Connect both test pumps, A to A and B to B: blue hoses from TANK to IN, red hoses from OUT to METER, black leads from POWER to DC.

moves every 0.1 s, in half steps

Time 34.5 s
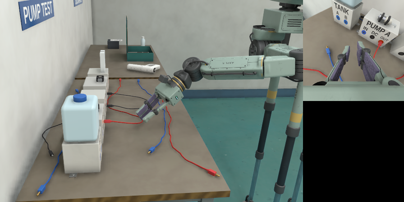C522 R497606481430559460440481578020e623555473

R551500457508462507500
R550500460508462507500
R549504458508464507500e518514501
R542512457506466508500
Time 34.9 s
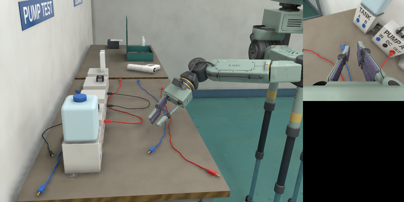C522 R508606472439558446423473558020e628559473

R533522456503468507500
R513530470502480505500
R494532483501492502500
R490522493
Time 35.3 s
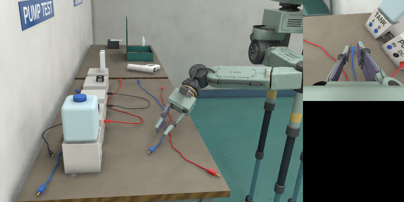C522 R511611466445557439417469545020e629565472

R495508498
hold
hold
R496510495
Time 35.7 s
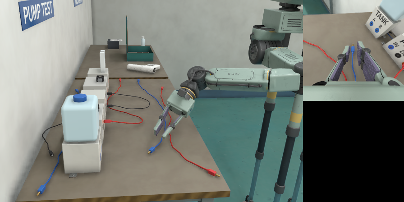C522 R510612465446557438416469545020e628566472

R490522493
R482534490e487514500
R480540489500502500500
R481536491
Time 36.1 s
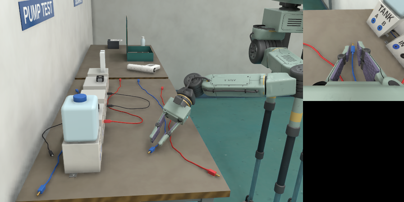C522 R507620463445557439417469546020e625569473

R486528493
R493514494
hold
R500500500
R500498500500500500480
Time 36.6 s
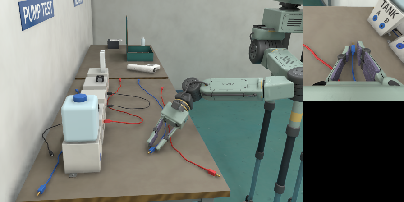C522 R505622462445557439417469546020e624571473

hold
R500500500
hold
hold
